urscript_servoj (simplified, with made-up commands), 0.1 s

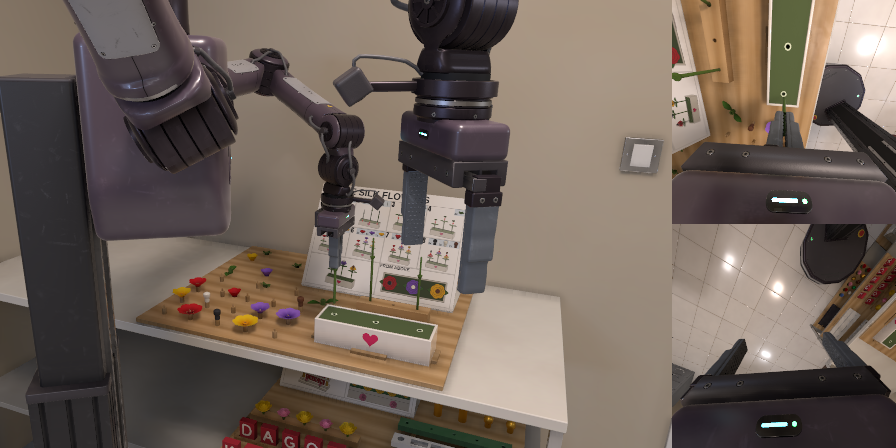R joints 27 138 -18 125 -76 43 111, 290 -439 458, 0 0 -100, 0 100 0, 110. L joints 102 53 -121 122 -68 -4 -60, 379 215 197, 0 0 -100, -58 -81 0, 3. Torso joints 835. Base. Camera 75 -857 622, 26 92 -29, 96 -26 3
right: servoj([0.4714, 2.4005, -0.3167, 2.1739, -1.3331, 0.7481, 1.9308])
right: rq_move(0)
left: servoj([1.7887, 0.9236, -2.1089, 2.1234, -1.1953, -0.0770, -1.0418])
left: rq_move(248)
set_torso([0.835])
set_base([0.000, 0.000, 0.0000])

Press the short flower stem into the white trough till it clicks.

right: servoj([0.4704, 2.4005, -0.3158, 2.1734, -1.3330, 0.7482, 1.9311])
left: servoj([1.7703, 0.9184, -2.1152, 2.1097, -1.1800, -0.0915, -1.0513])
left: rq_move(254)
